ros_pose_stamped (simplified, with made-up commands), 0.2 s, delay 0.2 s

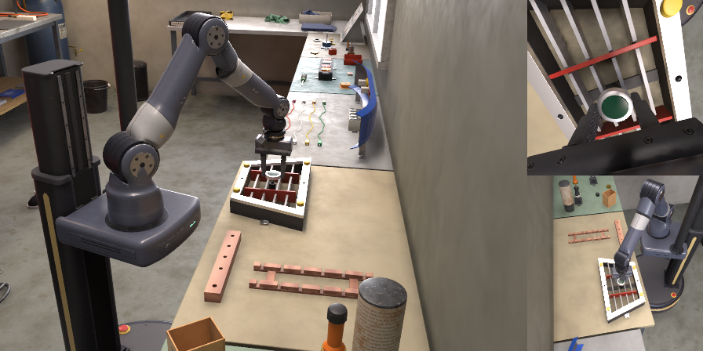R 270 427 862, 0 1 -100, -97 -24 0, 49. Camera 864 -978 1579, -37 82 -43, 91 42 2
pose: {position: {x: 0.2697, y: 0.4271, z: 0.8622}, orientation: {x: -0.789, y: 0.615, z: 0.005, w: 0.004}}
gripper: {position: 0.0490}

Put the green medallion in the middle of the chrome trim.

pose: {position: {x: 0.2694, y: 0.4266, z: 0.8465}, orientation: {x: -0.789, y: 0.615, z: 0.005, w: 0.004}}
gripper: {position: 0.0394}
